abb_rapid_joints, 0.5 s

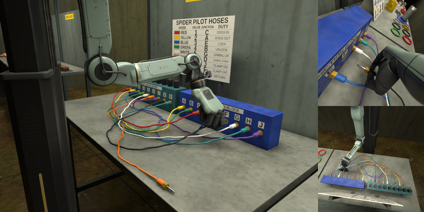R joints -9 -6 102 -26 -86 80, 485 -9 58, 3 20 -98, 35 -92 -17, 3, tips 23 41 129, 24 70 131, 8 54 76, -13 52 68. Torso joints 813. Base. Camera 69 -822 415, 24 93 -29, 97 -25 0
MoveAbsJ [-8.9,-5.5,102.3,-25.6,-86.4,80.0], vmax, fine, tool0;
g_MoveTo 2.5;
Set_thumb [22.7,40.6,128.5];
Set_index [24.2,70.1,130.9];
Set_middle [8.2,54.4,76.2];
Set_ring [-13.4,51.5,67.8];
Set_torso [813.3];
Set_base [0.0,0.0,0.0];

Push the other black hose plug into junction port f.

MoveAbsJ [-9.8,-2.0,97.7,-25.5,-84.2,82.0], vmax, fine, tool0;
g_MoveTo 0.0;
Set_thumb [24.3,50.6,123.6];
Set_index [25.9,60.3,125.8];
Set_middle [8.2,54.5,76.1];
Set_ring [-13.4,50.7,68.5];
Set_base [0.1,0.0,0.0];
